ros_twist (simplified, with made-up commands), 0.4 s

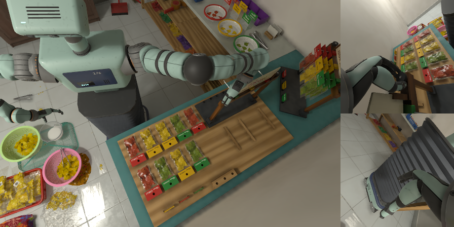R 63 -378 742, 1 0 -100, -50 87 -1, 81, tips 13 -10 103, 18 89 104, 3 90 105. L 258 581 1081, 0 0 -100, -75 66 0, 23, tips 13 -22 104, 18 -59 105, 3 -56 104. Base. Camera 580 240 1749, -39 10 -91, 16 99 4

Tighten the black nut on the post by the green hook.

right_twist: {linear: {x: 0.000, y: 0.000, z: 0.000}, angular: {x: 0.00, y: 0.00, z: 0.00}}
right_gripper: {position: 0.081}
right_thumb: {thumb_x: 0.000, thumb_y: 0.000, thumb_z: 0.000}
right_index: {index_x: 0.000, index_y: 0.000, index_z: 0.000}
right_middle: {middle_x: 0.000, middle_y: 0.000, middle_z: 0.000}
left_twist: {linear: {x: -0.005, y: 0.002, z: 0.001}, angular: {x: -0.01, y: 0.01, z: 1.49}}
left_gripper: {position: 0.029}
left_thumb: {thumb_x: 0.000, thumb_y: 0.015, thumb_z: 0.003}
left_index: {index_x: 0.000, index_y: -0.016, index_z: 0.002}
left_middle: {middle_x: 0.000, middle_y: -0.009, middle_z: 0.001}
cmd_vel: {linear: {x: 0.000, y: 0.000}, angular: {z: 0.000}}
